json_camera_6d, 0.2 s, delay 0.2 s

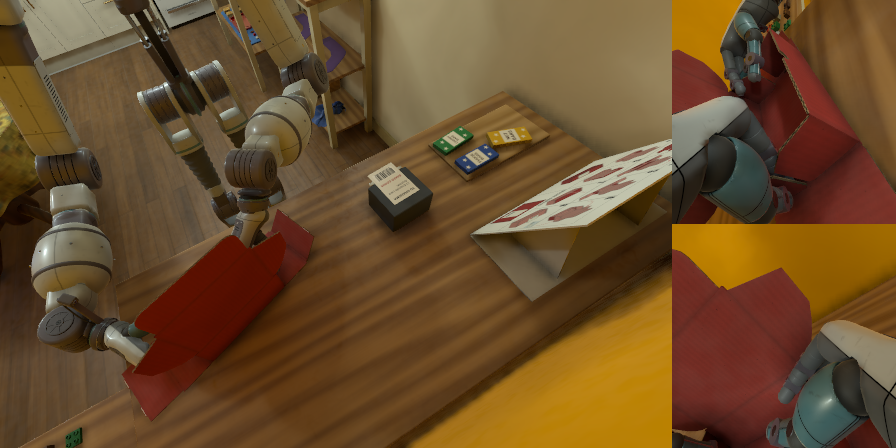R -297 211 641, 86 -33 40, 51 69 -52, 10, tips 22 36 154, 23 79 155, 9 54 93. L -164 112 731, 41 66 63, 59 -72 37, 0, tips 16 -46 152, 26 -61 154, 9 -56 77. Base. Camera 688, -11 -51 -85
{"right": {"position": [-0.297, 0.211, 0.641], "rotation": [0.103, -0.648, -0.755, 0.508, 0.687, -0.520], "gripper": 0.010, "thumb": [0.022, 0.036, 0.154], "index": [0.023, 0.079, 0.155], "middle": [0.009, 0.054, 0.093]}, "left": {"position": [-0.164, 0.112, 0.731], "rotation": [-0.698, -0.215, 0.683, 0.586, -0.720, 0.372], "gripper": 0.000, "thumb": [0.016, -0.046, 0.152], "index": [0.026, -0.061, 0.154], "middle": [0.009, -0.056, 0.077]}, "base": [0.000, 0.000, 0.000]}

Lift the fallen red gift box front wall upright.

{"right": {"position": [-0.296, 0.220, 0.650], "rotation": [0.099, -0.643, -0.760, 0.507, 0.690, -0.518], "gripper": 0.011, "thumb": [0.020, 0.036, 0.153], "index": [0.023, 0.081, 0.155], "middle": [0.008, 0.055, 0.095]}, "left": {"position": [-0.162, 0.120, 0.743], "rotation": [-0.699, -0.233, 0.676, 0.590, -0.722, 0.362], "gripper": 0.000, "thumb": [0.026, -0.084, 0.135], "index": [0.032, -0.030, 0.136], "middle": [0.009, -0.056, 0.078]}, "base": [0.000, 0.000, 0.000]}
